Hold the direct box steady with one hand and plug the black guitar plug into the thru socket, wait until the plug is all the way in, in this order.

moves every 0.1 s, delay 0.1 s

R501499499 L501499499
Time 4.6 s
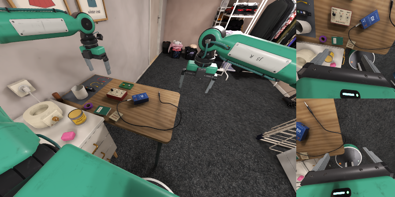C543 R554576348500600500595499467110e623537288 L431566375500600500595500468110e372512303

L500499499
L498498499
R500499498 L494498499501499500500
L489498499501499499500
L485499499501498499500e493505494
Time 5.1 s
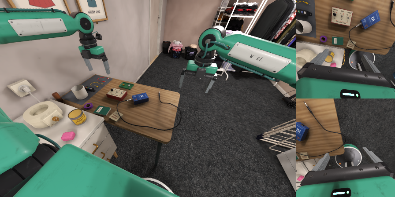C543 R554576348500600499595499467110e623536288 L428566376501600500595499469110e370513302

L481500500501498498500e491505492
L478500500501498498500e489508491
L474501499501497497500e487512490
L472503499501497497500e486515488
L471505499501497497500e485517488
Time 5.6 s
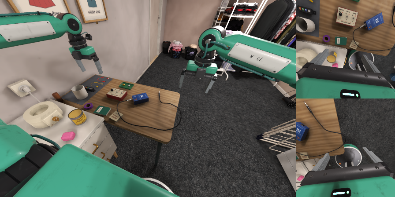C543 R554576348500600499595499467110e623537288 L416568376506600502596495473110e363519295

L470508498501498496500e485520489
L470512498500498496500e484523488
L472516498500498495500e485527489
L474519498500499495500e487529492
L478522498500501495500e488532493
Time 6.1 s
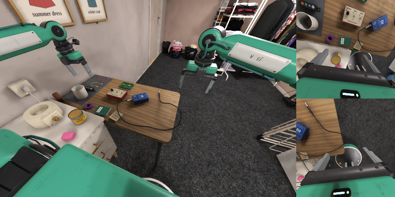C543 R554576348500600499595499467110e623537288 L401575375515599503596487476110e355533289

L483525498499502494500e490535496
L489528499499503493500e493538500
L496530501499504494500e496539503
L503532503499505494500e499539507
Re499500500 L510533504499507494500e503541511
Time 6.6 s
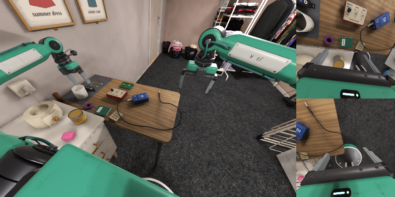C543 R554576348500600499595499467110e623537288 L396591377527596501592475470110e352553289

L518532505500509494500
L528530509500511494500e512546522
L535529511500512494500e517544527
L540522513501513495500e521535531
L545517513502515497500e524530532
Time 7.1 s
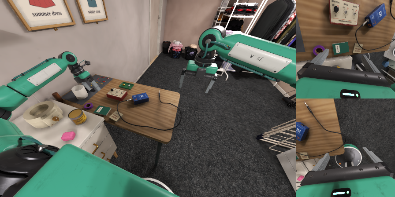C543 R554576348500600499595499467110e623536288 L411606382536593494581465453110e357573300

L550512514503516498500e528526535
L553508514503516499500e530519535
L554504513504516500500e532512536
L555500512505516501500e534508536
L554496511505516502500e535503535
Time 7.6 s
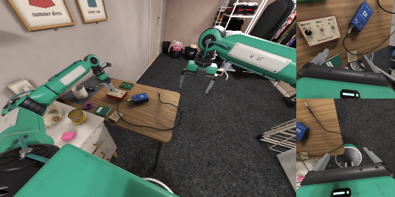C543 R554576348500600499595499467110e623536288 L438611390535593489564468430110e372581318

L553494510504515503500e536495535
L549492509504513504500e535491532
L547491508505512506500e536489530
L543491508505510507500e535486527
L539490507505508507500e533484524
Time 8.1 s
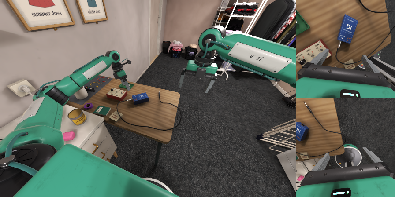C543 R554576348500600499595499467110e623536288 L463607396523597489547479414110e390576334

L534490507505507507500e532485521
L530490506505506508500e530484518
L526490505505505508500e528482516
L521490504505504507500e524482513
L518490504504504506500e521484510
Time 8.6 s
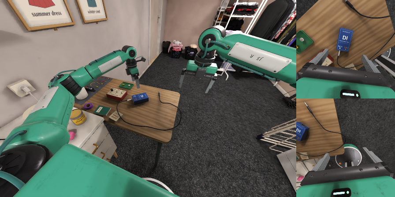C543 R554576348500600499594499467110e623536288 L477603400508600495540492409110e403567343

L514491504504503506500e520486509
L512492503503502505500e517488507
L509493502503501503500e512490505
L506495500502501502500
L503497499
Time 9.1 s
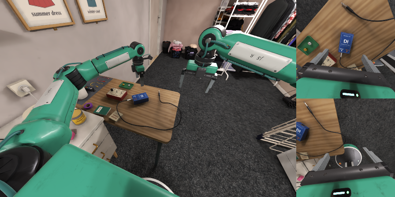C543 R554575348500600499595499467110e623536288 L483599402500600500537499407110e409560346

hold
hold
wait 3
L500498497
hold
hold
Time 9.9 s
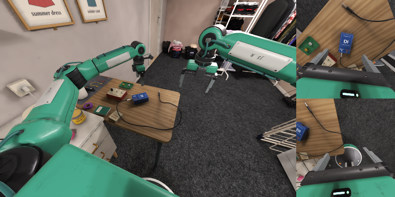C543 R554575348500600499595499467110e623536288 L483598402500600500537500407110e409560346

hold
L500507499500500500490
L500517499
L500528498
L500534498
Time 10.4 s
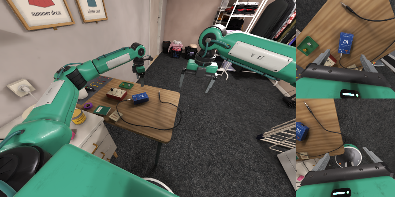C543 R554575348500600499595499467110e623536288 L483603402500600499537499407100e409563346

L500541498501500501500
L500545498
L500547498e500518497
L500545498
L500540498
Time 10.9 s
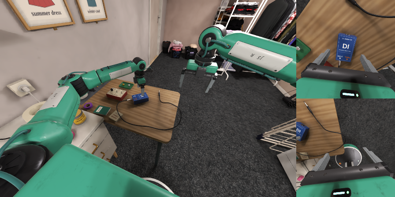C543 R554576348500600499595499467110e623536288 L483627402499600500537500407100e408573345

L500534499
L500525500
L500518499
L500509499
hold
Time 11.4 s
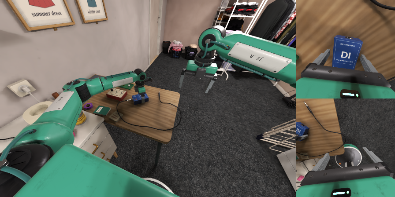C543 R554576348500600499595499467110e623536288 L483642402499600500537500407100e409579344

hold
hold
L501498498500500500460
L501498498500500500460
L500499499500500500460
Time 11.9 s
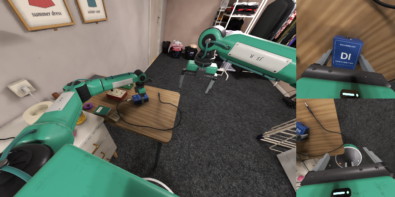C543 R554576348500600499595499467110e623536288 L483642402499600500537500407075e409579344

L500499499500500500490
L500499499500500500490
L500499499500500500490
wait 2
L501499496501503500500
L503499492501508500500
L505499488500512500500
L506499485500514500500
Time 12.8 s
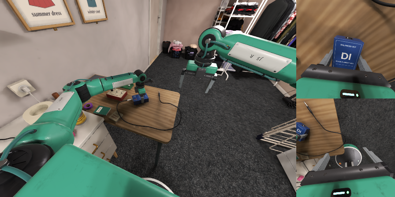C543 R554576348500600499595499467110e623536288 L483642400499600500530501405075e409580344

L506499484500515500500
L506499484500516500500e499498500
L505499485500514500500e500496501
L505499488500512500500e500499500
L504499491500508500500
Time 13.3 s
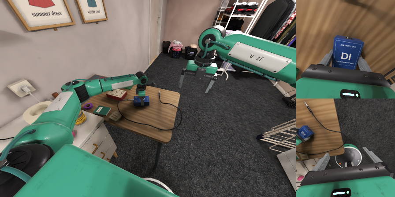C543 R554576348500600499595499467110e623536288 L486642393500600500504500400075e407578343

L502499495500504500500
hold
hold
L500499499500500500520
hold
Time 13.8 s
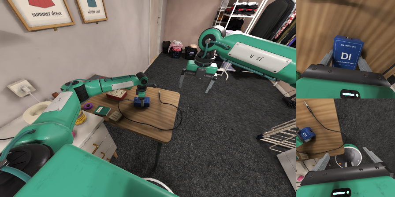C543 R554576348500600499595499467110e623536288 L487642392500600500498500400075e407579343

hold
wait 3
L501497499
L501489499
L501477499
L500465499
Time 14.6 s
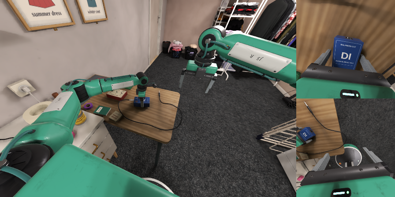C543 R554576348500600499595499467110e623536288 L487639392500600500498500400095e407577344

L502459500501497500500
L510464505501487499500
L518474511501476498500
L523486514500471498500e525495509
L524494514501469497500
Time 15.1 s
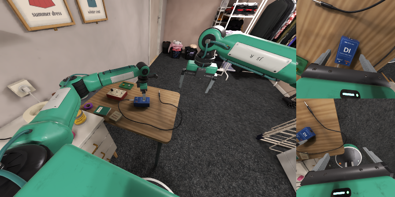C543 R554576348500600499595499467110e623536288 L492623395501600501522501402095e412572347

L524497514501468497500
L524498514501468497500
L524500515502468498500
L524504515503469498500
L524508515503468498500e528502504
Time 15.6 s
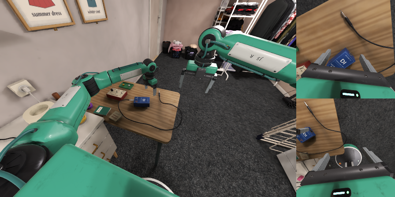C543 R554576348500600499595499467110e623536288 L504623403504600505571501430095e425574350

L524511516503468498500
L523511516503470498500
L522512514503471498500
L518510512503475499500
L516508510503479499500
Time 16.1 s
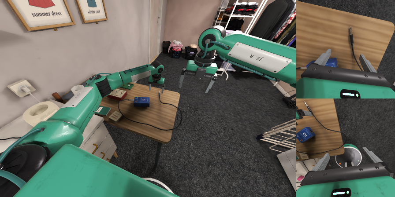C543 R554576348500600499594499467110e623536288 L516629412502599511598501478095e440576351

L512505508502484499500
L509503505502489499500
L504501502501494500500
hold
hold
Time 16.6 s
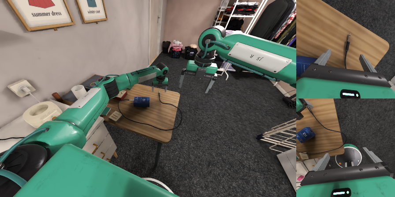C543 R554576348500600499595499467110e623536288 L520632415500599514600500500095e446577351

L500499499
L500501500500500500460
L502508501500500500460
L504515503500501500460
L505521504500501499461
L504524505
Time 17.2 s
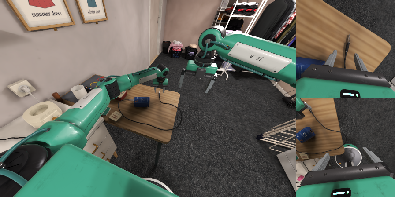C543 R554576348500600499595499467110e623536288 L522637417500599514600500499039e449580350

L501521504501500500500
L501516502
L500511500e507503499
L500507500
L499503500
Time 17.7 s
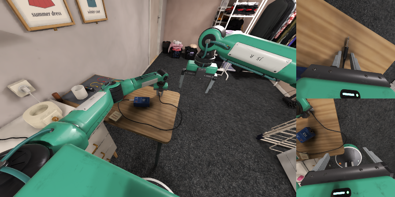C543 R554576348500600499595499467110e623536288 L522646418500599514600500499028e452582349

hold
hold
L500500499500500500472
L500499499
hold
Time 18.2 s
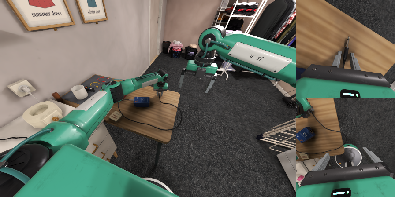C543 R554576348500600499595499467110e623536288 L522646419500599514600500499013e452582350

L500497499
L499488497498501500500
L499476496497501500500
L499462495496501500500
L499453493494502500500
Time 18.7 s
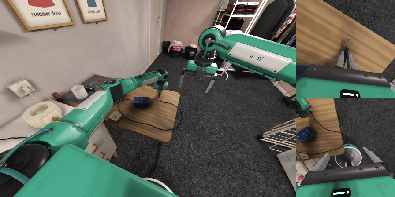C543 R554576348500600499595499467110e623536288 L522640418500599511600500498011e451579350

L499442492492502501500
L498435491491503501500e511465504
L492431489491506501500
L481433487492510502500
L465443485493516502500
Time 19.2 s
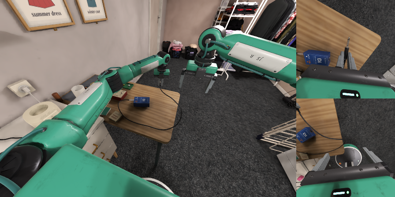C543 R554576348500600499595500467110e622536288 L520609414500600498600500490011e450563352

R498500500500501500500 L451452483495522502500
R492505504499504502500e498503502 L441462482496526502500e448479499
R485510509497509504500e489510512 L437468481497528502500e442467494
R478516514495514506500 L435477480497531501500e438466489
R472520518494517508500 L435486479498533500500e439481486
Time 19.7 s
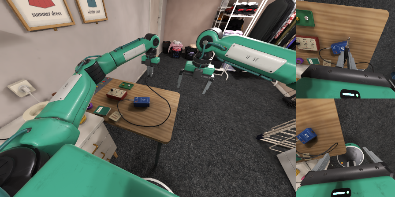C543 R550579351496600496591502459110e619539292 L494587405494600493586501450011e422550350

R466525523493521509500 L439500480499533499500e441500483
R462528527491524511500 L444510480500533498500e445508481
R458531530491526512500 L447517480501534497500
R456532531491528513500 L449520480501534497500
R455531531491528513500 L452526481501533496500
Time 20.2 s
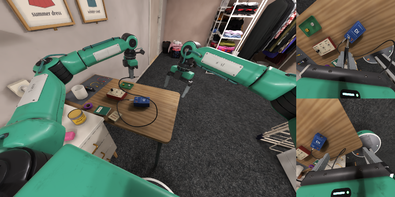C543 R530593364475596487566507425110e604552302 L464590394495600497543499409011e391552337

R456532532491528513500 L456535482502531495500
R456533533491528512500 L468549486502523494500
R457534533493526511500 L483561491501515494500
R462536531495523510500 L495566496500508494500
R468536527498519508500 L500563498500504493500
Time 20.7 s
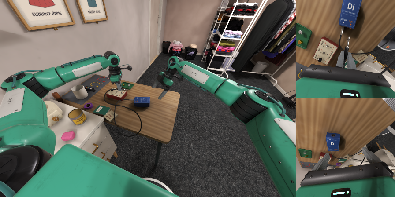C543 R507611381450586489522501403110e585567309 L448615387504600500502500400011e375564325

R474532522500514505500 L502554499500502494500
R478527518501511503500 L502545498500501495500
R484521513501508502500 L502533498501501496500
R489516509501506501500 L501524499501500497500
R495508504 L500511499
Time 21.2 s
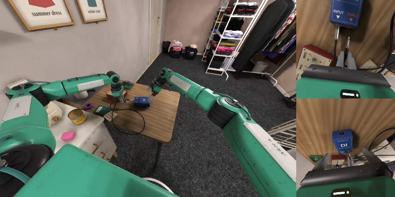C543 R494626390443582499501500400110e572575310 L448640387514599500499500400011e374571322

L501503499
L501499499
hold
hold
hold
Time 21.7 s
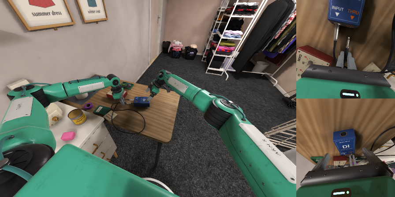C543 R493628391443582501499500400110e571575310 L448642387514599500499500400011e374571323

R501498498
R501497498 L500498499500501500500
hold
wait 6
R501508497500501501485 L502499501
R502518495 L503498502
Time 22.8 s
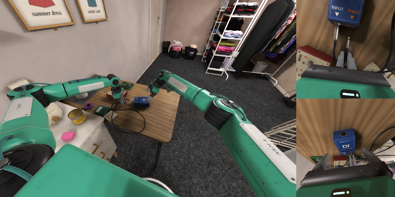C543 R493627391443582501499500400110e572576310 L448642387514599500499500400011e375571323

R503527495 L503498502
R501528497 Le504497504
R500525498
R500519498 L500499499500500500500
R501511498
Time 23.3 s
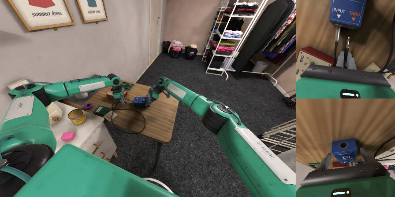C543 R494641390442582501498500400095e570583308 L449642388514599500498500400011e375571324

hold
hold
hold
R501498499500501500460
R501498499500500500460
R501498498500500500460
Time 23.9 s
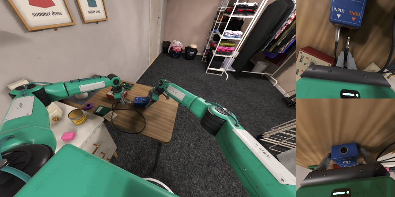C543 R494643390442582501498500400081e570584308 L449642388514599500499500400011e375571324

R500499498500500500460
R500499498500500500490
R500498498500500500490
R500498498500500500490 L503499499
L507499499
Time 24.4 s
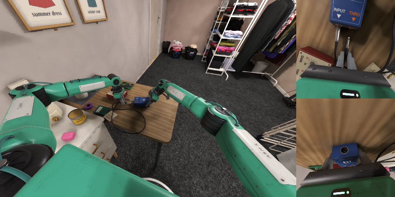C543 R494643390442582501498500400075e570584308 L449642388514599500499500400011e375571324

L511499498
L511499498
L510499498
L508499499
L507498499
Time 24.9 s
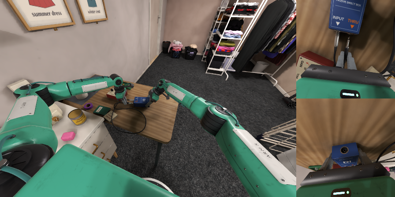C543 R494643390442582501498500400075e570584308 L454642388514599500499500400011e378572326

L507498499
L505498498
hold
L501500499
hold
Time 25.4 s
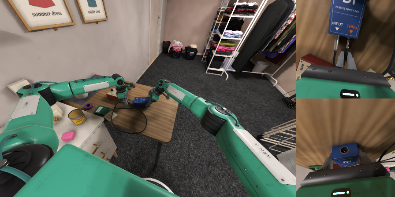C543 R494643390443582501498500400075e570584308 L456642388514599500498500400011e379572327

hold
L504499499
L507499499
L509499499
L509499499
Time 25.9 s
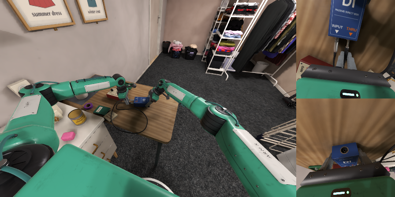C543 R494643390442582501498500400075e570584308 L458642388514599500498500400011e380572328

L510499499500500500500
L510499498
L511499498
L511499498
L512499499
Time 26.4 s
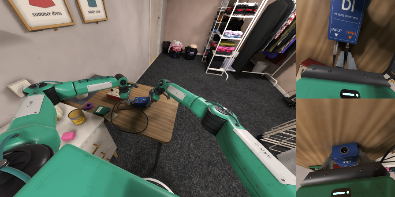C543 R495643390443582501498500400075e570583308 L461642388512599499499500400011e382573330

L512499499
L514499498
L514499498
L514499498
L513499498
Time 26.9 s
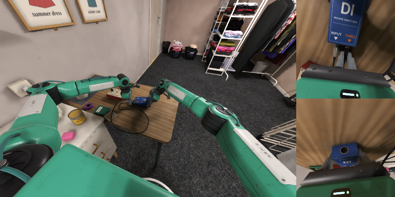C543 R496643391443582501498500400075e570583308 L463642388512599499499500400011e384573331

hold
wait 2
L505499499
L501499499
L497499499
L495499499
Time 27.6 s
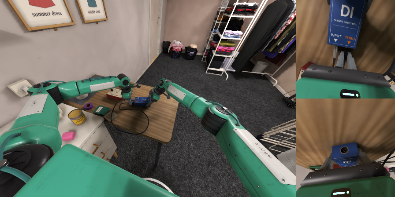C543 R495643390443582501498500400075e570583308 L463642388512599499498500400011e383573331

L495499499
R499499498 L496499499
L497499499
hold
hold
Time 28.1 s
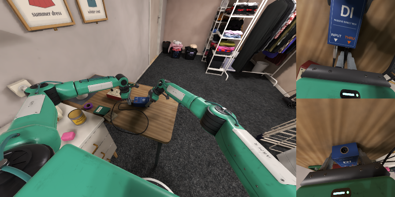C543 R494643390443582501498500400075e569583308 L462642388514599500498500400011e382573329

R502499498500500500525 L500499499500500500515
L502499499
hold
R501497498 L502497499
R504488498 L499487499
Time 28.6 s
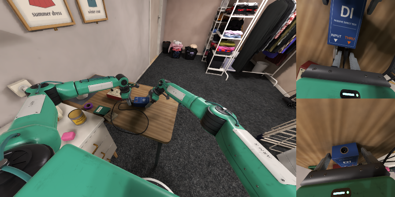C543 R494643390443582501498500400100e570583308 L462642388514599499498500400026e383573330

R508477498 L498475499
R512467498 L496464499e497486500
R514461498 L496458499e497484500
R515458498 L495456500e498486500
R514460498 L495457500e497487499
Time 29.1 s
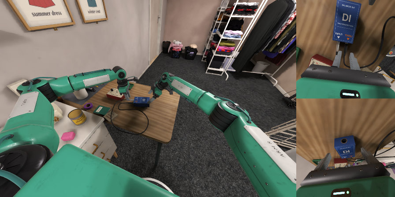C543 R500627390443582501498500400100e579575309 L460625388514599500498500400026e380567329

R512465497 L496462499
R511471498 L497469499
R506483498 L499482499
hold
L500499499
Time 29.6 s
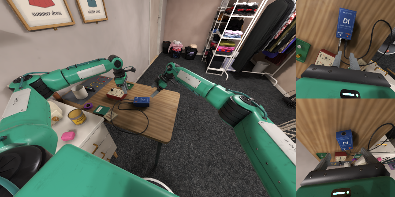C543 R504615390443582501498500400100e583570309 L459612388514599499498500400026e379563328

R501499499
hold
hold
hold
hold
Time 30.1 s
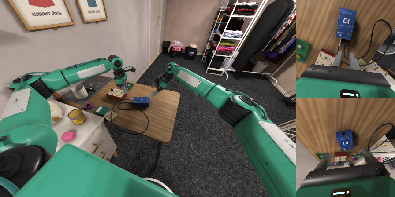C543 R504615390443582501498500400100e583569309 L459612388514599499498500400026e379563328

hold
hold
hold
hold
hold
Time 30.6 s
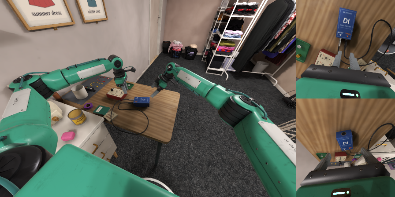C543 R504615390443582501498500400100e583570309 L459612388514599499498500400026e379563328

done
